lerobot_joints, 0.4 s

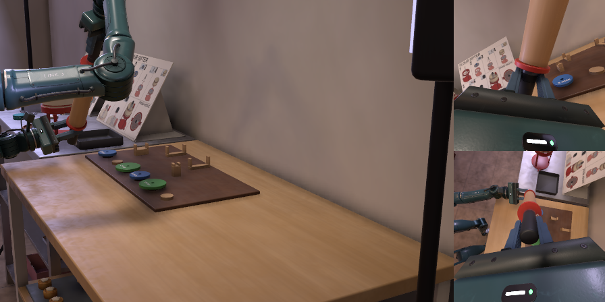R joints 91 44 -50 85 -81 93 -34, 537 -189 356, 32 55 -77, 94 -26 21, 29. L joints 25 -5 -17 74 -79 17 -134, 647 -14 101, 80 -57 19, -35 -70 -62, 30. Torso joints 391. Base. Camera -820 -1267 508, 86 44 -25, 45 -89 0
{"right_j1.pos": 90.8, "right_j2.pos": 44.2, "right_j3.pos": -49.7, "right_j4.pos": 85.4, "right_j5.pos": -81.2, "right_j6.pos": 92.9, "right_j7.pos": -33.9, "right_grip.pos": 26, "left_j1.pos": 24.6, "left_j2.pos": -5.0, "left_j3.pos": -17.1, "left_j4.pos": 74.2, "left_j5.pos": -79.1, "left_j6.pos": 17.3, "left_j7.pos": -134.3, "left_grip.pos": 27, "t1.pos": 390.9, "forward.pos": 0.0, "left.pos": 0.0, "turn_left.pos": 0.0}

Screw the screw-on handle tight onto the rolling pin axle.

{"right_j1.pos": 92.4, "right_j2.pos": 44.6, "right_j3.pos": -52.1, "right_j4.pos": 85.1, "right_j5.pos": -80.3, "right_j6.pos": 92.7, "right_j7.pos": 16.0, "right_grip.pos": 16, "left_j1.pos": 24.4, "left_j2.pos": -5.3, "left_j3.pos": -16.8, "left_j4.pos": 74.3, "left_j5.pos": -78.7, "left_j6.pos": 17.4, "left_j7.pos": -134.3, "left_grip.pos": 16, "t1.pos": 391.1, "forward.pos": 0.0, "left.pos": -0.1, "turn_left.pos": 0.0}
